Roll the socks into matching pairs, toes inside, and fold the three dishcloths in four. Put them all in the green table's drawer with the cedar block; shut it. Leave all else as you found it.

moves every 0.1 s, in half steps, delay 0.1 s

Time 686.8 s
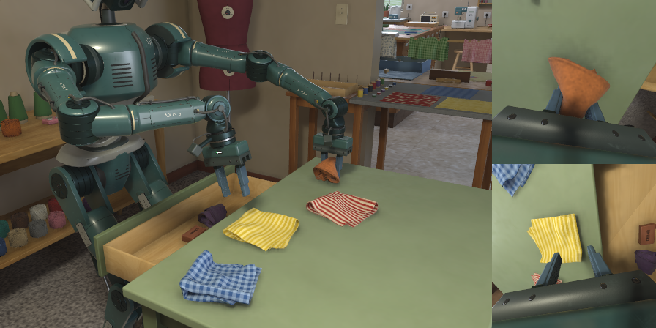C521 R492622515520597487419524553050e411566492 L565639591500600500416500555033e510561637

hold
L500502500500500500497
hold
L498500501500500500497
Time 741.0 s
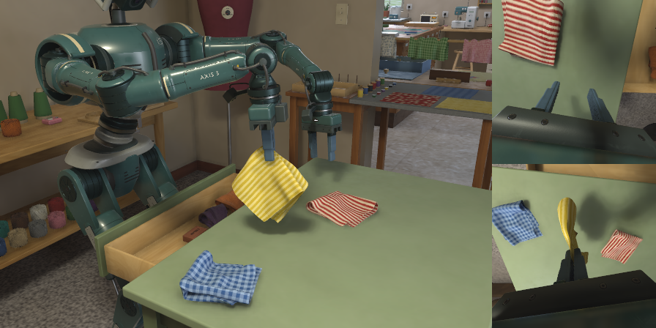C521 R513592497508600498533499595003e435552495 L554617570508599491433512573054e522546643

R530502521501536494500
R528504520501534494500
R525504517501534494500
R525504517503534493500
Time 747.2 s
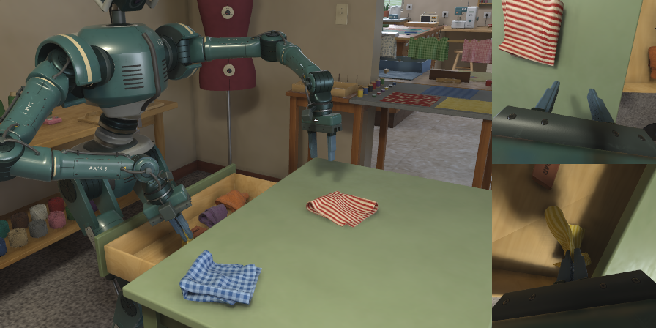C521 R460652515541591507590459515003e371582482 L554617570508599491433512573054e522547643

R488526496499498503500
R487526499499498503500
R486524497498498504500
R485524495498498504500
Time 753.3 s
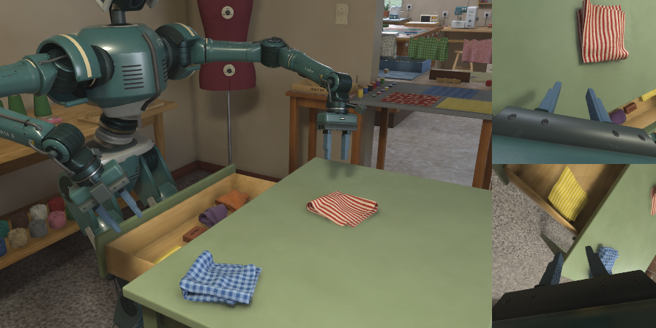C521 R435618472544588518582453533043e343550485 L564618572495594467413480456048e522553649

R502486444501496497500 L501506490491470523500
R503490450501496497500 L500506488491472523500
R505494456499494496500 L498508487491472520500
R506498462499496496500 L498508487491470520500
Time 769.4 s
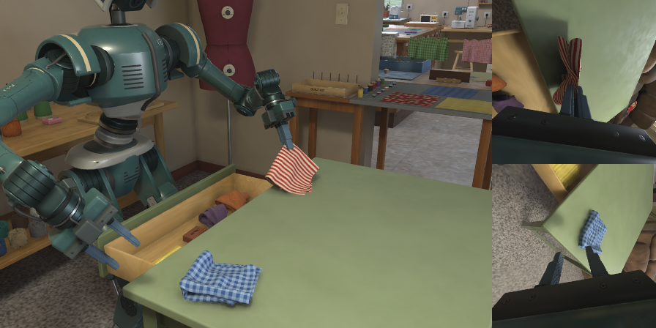C521 R443617440553579531568439539043e363563478 L532611579526587459549452427004e504597664

L521460484524500515500e546454434
L523464487520504513500e543442453
L526462488518508510500e540438462
L526462488515510509500e535438465
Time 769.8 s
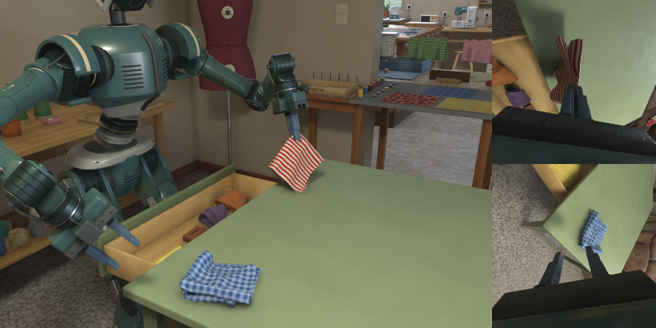C521 R443617440553579531568438540043e363563478 L537602575516595474551469420004e513586652

L527464490515508509500e530436466
L528466491517508508500e525436469
L529468493517510508500e521436467
L526474495515510509500e515446469
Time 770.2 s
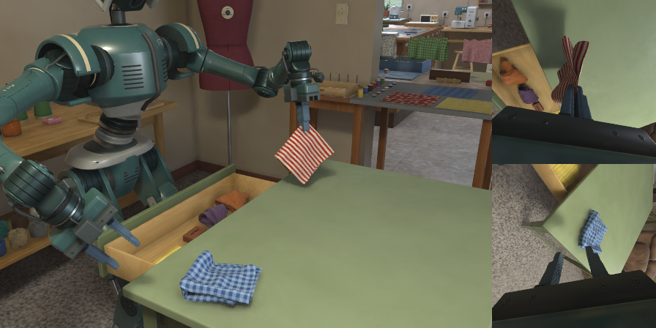C521 R443617440553579531568438540043e363563478 L542595573509598485547483414004e519572646

L527480497515510509500e512448471
L530488502512520504500e511450483
L535492506507530500500e508456495
L536496512503534501500e507462503
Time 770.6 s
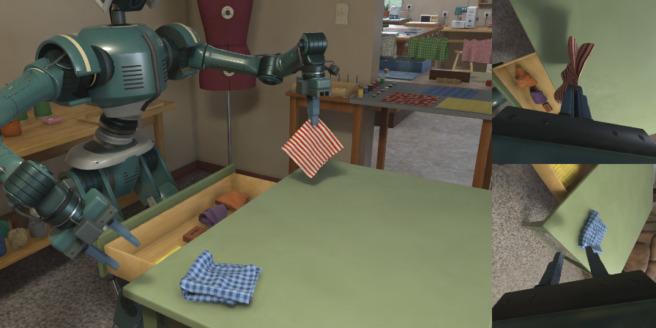C521 R443617440553579531568438539043e363563478 L548591573503600494537493407004e521562642

L539496515503534501500e505466504
L533496517503534501500e504466507
L523498514504534499500
L512498507502522499500
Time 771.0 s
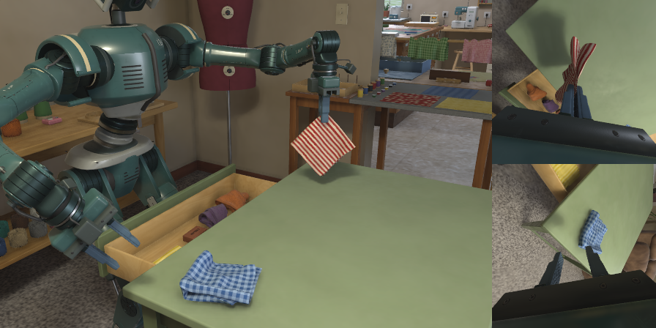C521 R443617440553579531568438539043e363563478 L556590576501600496513496401004e522555643

hold
hold
hold
hold
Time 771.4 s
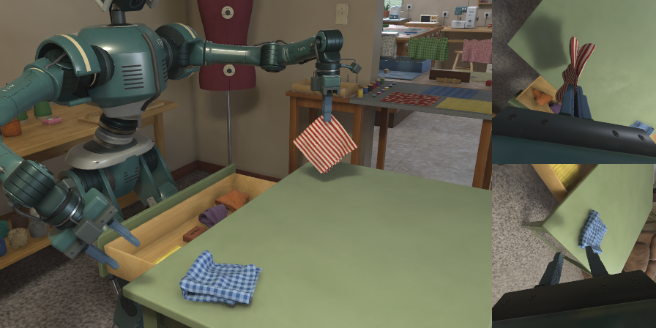C521 R443617440553579531568438539043e363563478 L556590576501600496507496400003e522555643

hold
hold
hold
hold
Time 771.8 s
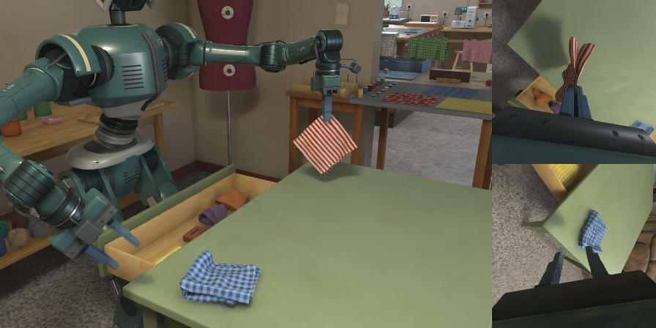C521 R443617440553579531568438539043e363563478 L556590576501600496507496400003e522555643

hold
hold
hold
hold
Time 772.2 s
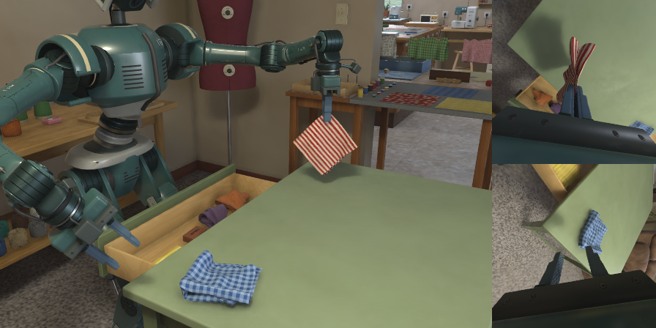C521 R443617440553579531568438539043e363563478 L556590576501600496507496400003e522555643

hold
hold
hold
hold
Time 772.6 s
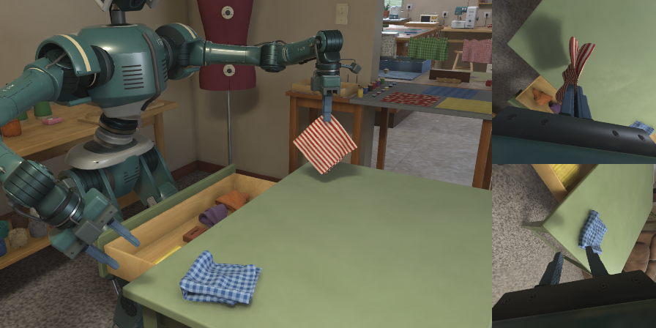C521 R443617440553579531568438539043e363563478 L556590576501600496507496400003e522555643

hold
L510500505503516498500
L521502510504534495500
L529500515503540493500
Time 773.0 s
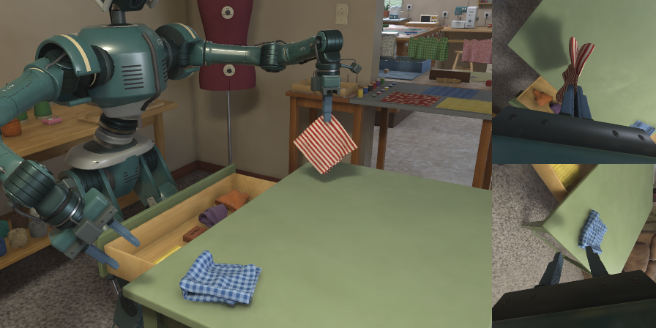C521 R443617440553579531568438539043e363563478 L558590577502600497499498400003e522555642

L533500517502540492500
L535500518502540492500
L538502518502540492500
L538500518503540493500
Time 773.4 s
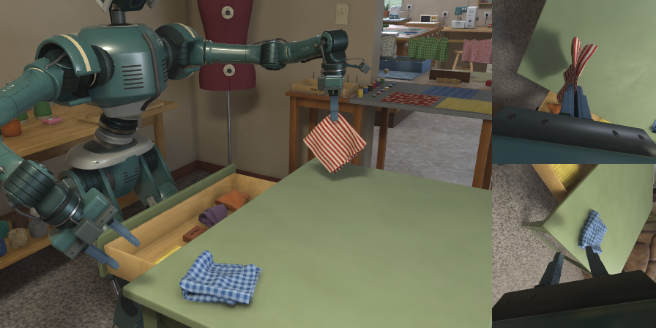C521 R443617440553579531568438539043e363563478 L565590580507600498470500405003e522554644

L535500518505540492500
L534502516503540491500
L533502514502540492500
L530502514506538494500
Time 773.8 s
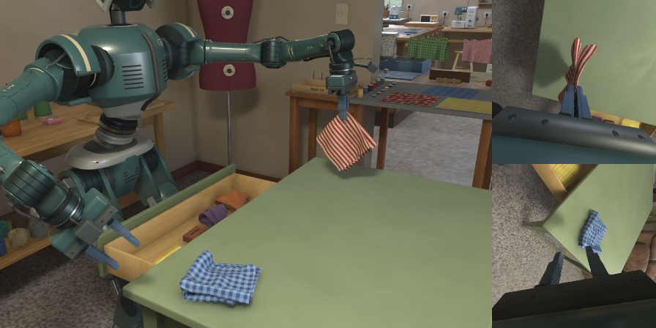C521 R443617440553579531568438539043e363563478 L572591584512599498444505417003e522552645

L527502511510536493500
L525502510510536493500
L527504511510536493500
L527504511510534493500
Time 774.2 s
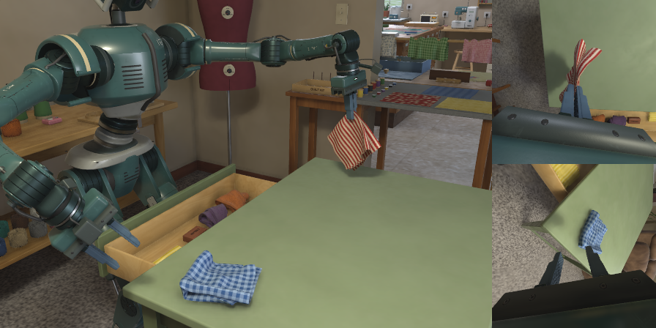C521 R443617440553579531568438539043e363563478 L578591587516599500425512435003e522551643

L525506512512534492500
L524506511511534491500
L523508509509536492500
L519508507510536493500
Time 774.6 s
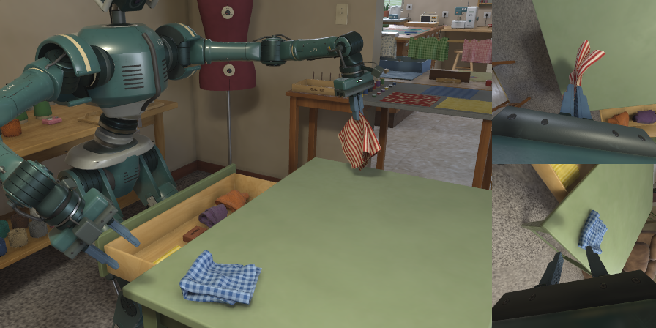C521 R443617440553579531568438539043e363563478 L583593589522598503412521457003e522551643

L516510506510534493500
L512510504510534493500
L507512503510532493500
L490518499506522494500
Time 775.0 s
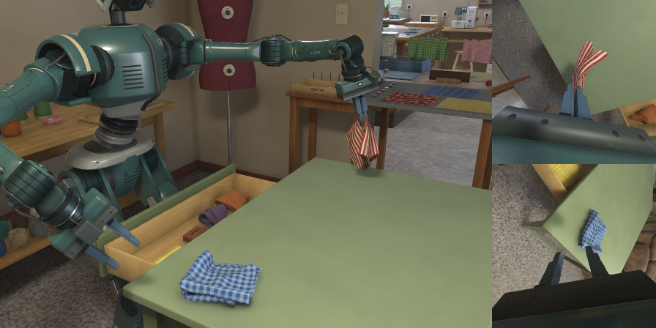C521 R443617440553579531568438539043e363563478 L586595590527596504406528482003e522552644

L472524497504508495500
L455530496502502496500
L445532496501500497500
L443528494499500496500
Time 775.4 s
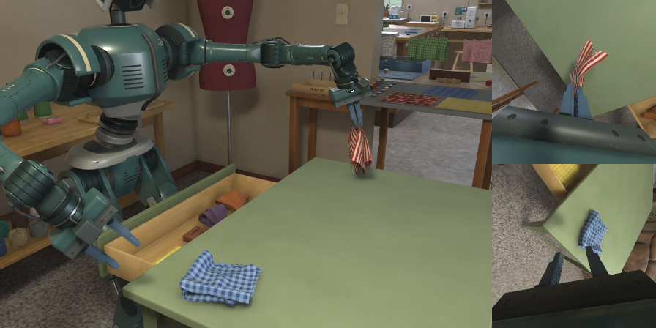C521 R443617440553579531568438539043e363563478 L580600589531595505406532489003e522555651

L446526494
L450522492501500497500
L450524492501500494500
L448524493
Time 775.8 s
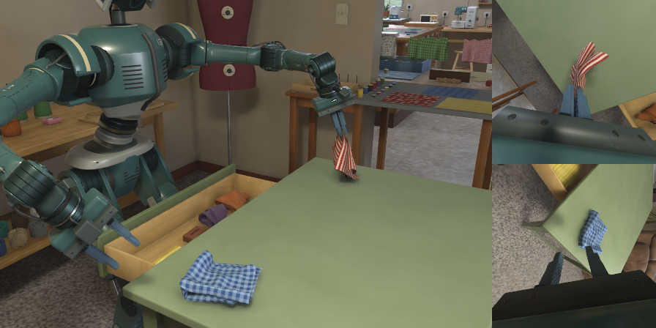C521 R443617440553579531568438539043e363563478 L569605588534594505407534489003e521558655

L447524496501500497500
L449524495501500497500
L451526494501500494500
L448528493501500494500
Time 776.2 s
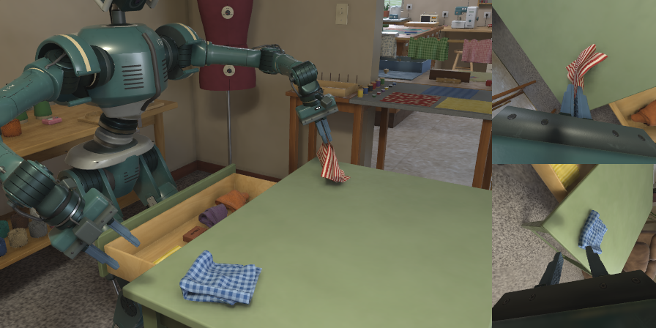C521 R443617440553579531568438539043e363563478 L558611587537593505408538489003e521561657

L448530493
L451532494501500497500
L448532493501500494500
L443534494501500494500
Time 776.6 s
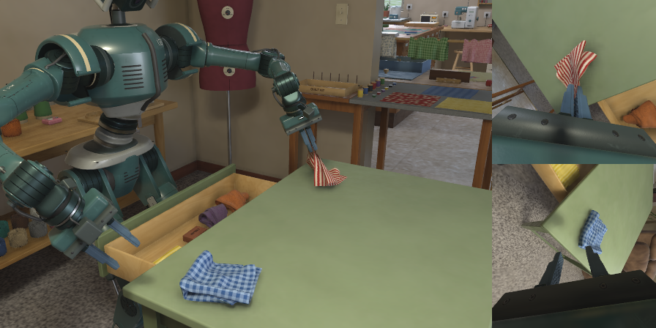C521 R443617440553579531568438539043e363563478 L547617585540591506409541489003e520564657

L439540494501500494500
L439544494
L439544494501502497500
L451534494501502494500
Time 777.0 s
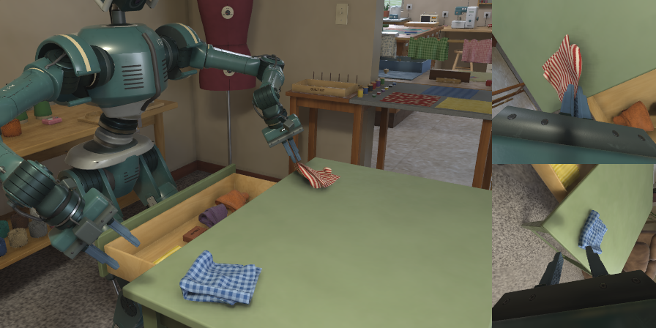C521 R443617440553579531568438539043e363563478 L534626584543590506411544489003e519570655

L467524497501500494500
L483514499
hold
hold
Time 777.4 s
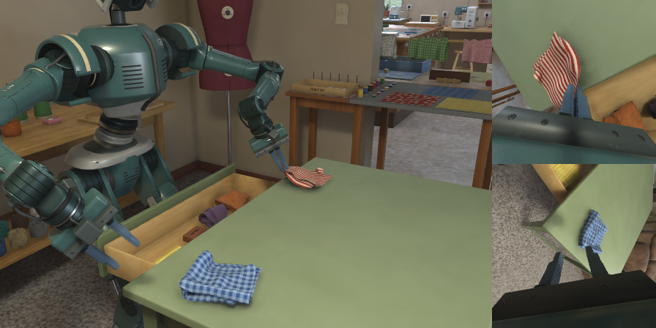C521 R443617440553579531568438539043e363563478 L528630583546589506412546489003e519572653

hold
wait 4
L493504497500498500500
L485508491500496500500
L477512486502496499500
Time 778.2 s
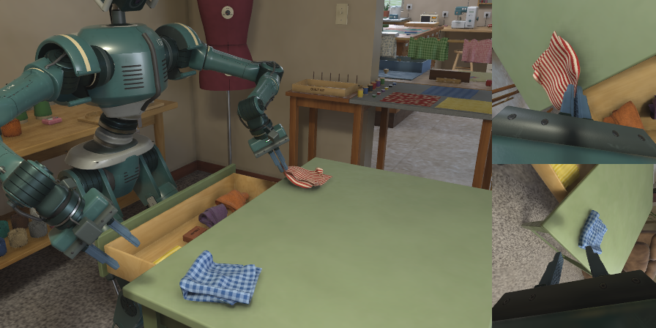C521 R443617440553579531568438539043e363563478 L527631583546589507412546488003e518573652

L474512486502496499500
L473514489500496500500
L475514490500496500500
L474514493500496500500
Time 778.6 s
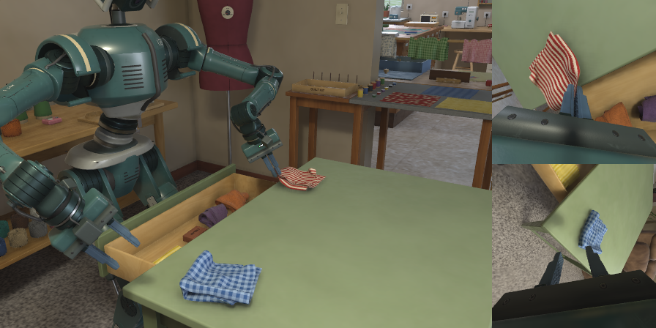C521 R443617440553579531568438539043e363563478 L521634580546589509413546486003e517576647

L473516496
L472516501
L471518502500500500500
L472520504500498500500
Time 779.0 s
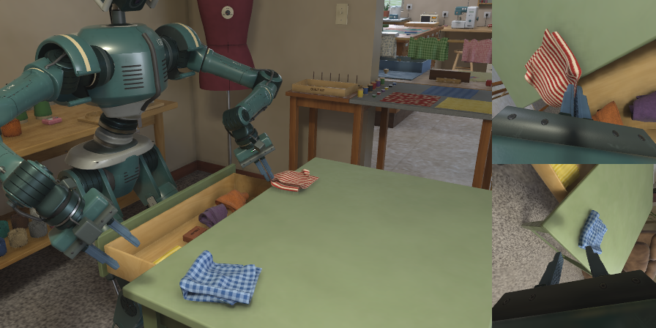C521 R443617440553579531568438539043e363563478 L515637580546588509413547484003e516579645

L474520505
L476520506498498501500
L477522508
L479526509
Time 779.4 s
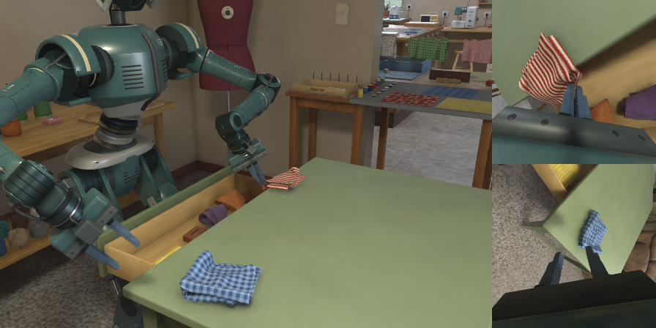C521 R443617440553579531568438539043e363563478 L510642581545589509413546483003e515582644

L481528508501498502500
L481528508
L483528506499498503500
L484528505
